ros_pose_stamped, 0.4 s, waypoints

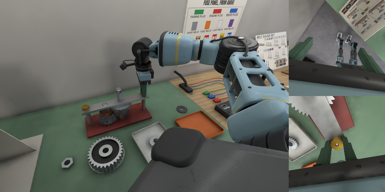R 477 -501 131, 0 -1 -100, 73 -69 1, 28. L 425 261 398, 0 0 -100, 0 -100 0, 110. Base. Head -54 36. Camera 154 -71 493, 48 -65 -58, -81 -59 0
right_pose: {position: {x: 0.4770, y: -0.5005, z: 0.1305}, orientation: {x: 0.918, y: 0.397, z: 0.000, w: 0.006}}
right_gripper: {position: 0.0278}
left_pose: {position: {x: 0.4253, y: 0.2607, z: 0.3984}, orientation: {x: -1.000, y: 0.000, z: 0.000, w: 0.000}}
left_gripper: {position: 0.1100}
base: {forward: 0.0000, left: 0.0000, turn_left: 0.000}
head: {pan: -0.937, tilt: 0.624}

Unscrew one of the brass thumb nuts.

right_pose: {position: {x: 0.4769, y: -0.5004, z: 0.1315}, orientation: {x: 0.677, y: 0.736, z: -0.001, w: 0.006}}
right_gripper: {position: 0.0000}
base: {forward: -0.0001, left: -0.0001, turn_left: 0.000}
head: {pan: -0.936, tilt: 0.624}
